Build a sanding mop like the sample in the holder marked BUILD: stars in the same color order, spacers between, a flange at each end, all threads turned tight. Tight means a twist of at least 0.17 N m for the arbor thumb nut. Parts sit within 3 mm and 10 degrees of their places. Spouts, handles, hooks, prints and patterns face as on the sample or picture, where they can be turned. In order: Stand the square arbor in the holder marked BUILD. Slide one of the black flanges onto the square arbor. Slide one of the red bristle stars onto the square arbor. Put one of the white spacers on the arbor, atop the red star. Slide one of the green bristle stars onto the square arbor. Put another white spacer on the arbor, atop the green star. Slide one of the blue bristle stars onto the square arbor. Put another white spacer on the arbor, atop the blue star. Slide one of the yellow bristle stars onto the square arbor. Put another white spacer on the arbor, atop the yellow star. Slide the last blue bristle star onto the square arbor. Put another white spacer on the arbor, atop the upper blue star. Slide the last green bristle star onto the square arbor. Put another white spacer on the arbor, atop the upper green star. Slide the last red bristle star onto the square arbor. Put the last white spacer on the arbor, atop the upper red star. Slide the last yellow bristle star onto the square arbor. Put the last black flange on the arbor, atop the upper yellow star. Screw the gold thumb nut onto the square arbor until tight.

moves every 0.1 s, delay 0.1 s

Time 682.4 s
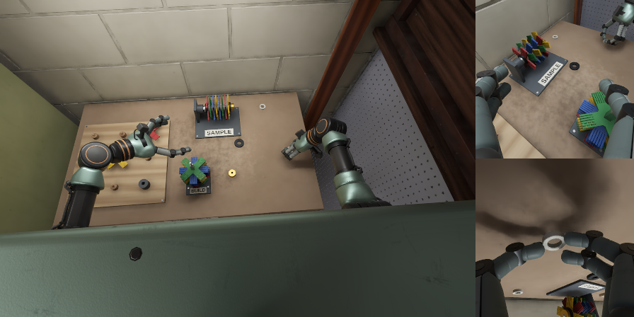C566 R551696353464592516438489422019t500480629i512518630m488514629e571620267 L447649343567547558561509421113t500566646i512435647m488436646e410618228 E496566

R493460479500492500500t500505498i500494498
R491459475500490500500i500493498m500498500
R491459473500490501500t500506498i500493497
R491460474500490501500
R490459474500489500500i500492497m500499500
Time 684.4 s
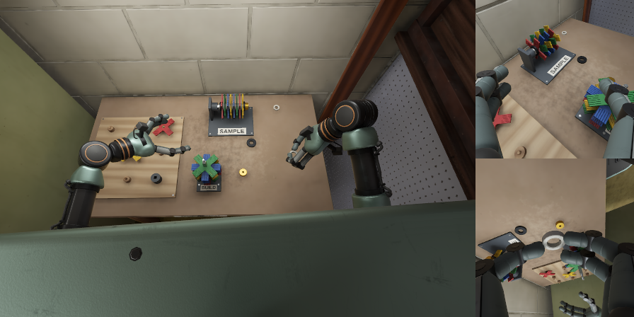C566 R540652326460592502469489405019t500480630i512518631m488513630e577622248 L446649343567547558561509422113t500566646i512435647m488436646e409618231 E496566

B496546569
B495547571
B495544566
B496538558
Rt500502499m500501500 B498531547
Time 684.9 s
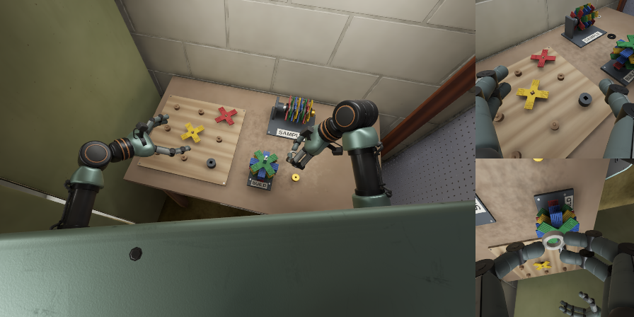C566 R542652326461592502469489405018t500480630i512518631m488513630e581622248 L448649343567547558561509422113t500566646i512435647m488436646e413618231 E496566

B499522535
B499511518
hold
Rt500503499
Rm500499500
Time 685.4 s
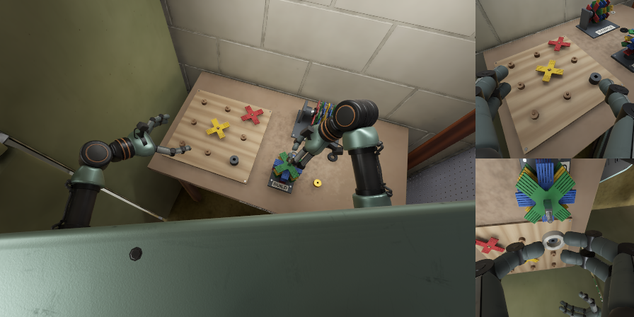C565 R542652326461592502469489405019t500480630i512517631m488514630e578622250 L448649343567547558561509422113t500566646i512435647m488436646e411618230 E496566

hold
hold
hold
hold
hold
